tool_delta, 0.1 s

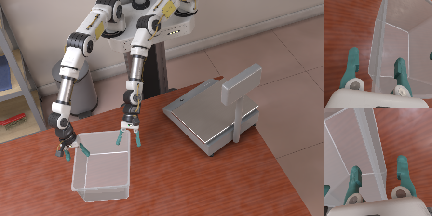R -459 1459 1007, 21 95 -21, -98 21 -6, 72. L -249 1455 1057, -14 65 -75, -98 -19 2, 72. Camera 1570, -6 76 65, 100 7 0

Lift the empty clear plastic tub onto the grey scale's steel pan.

R500500500500500500460 L500499500500500500460
